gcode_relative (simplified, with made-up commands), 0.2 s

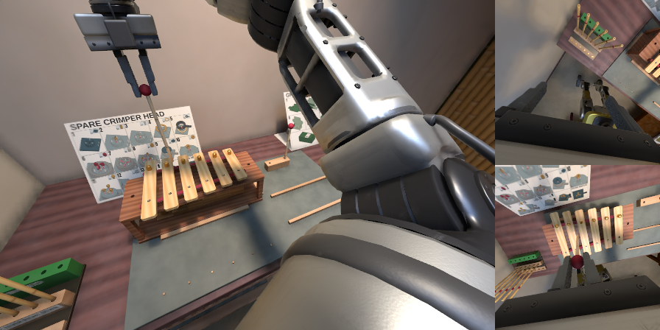R 522 -178 415, -1 0 -100, -38 -92 0, 22. L 371 291 454, 0 0 -100, 0 -100 0, 110. Base. Head -46 40. Camera 99 -61 521, 53 -55 -64, -72 -70 0

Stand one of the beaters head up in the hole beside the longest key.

T1 G91 G1 X10.9 Y43.7 Z-6.8 A0.0 B0.0 C0.0 S0.1
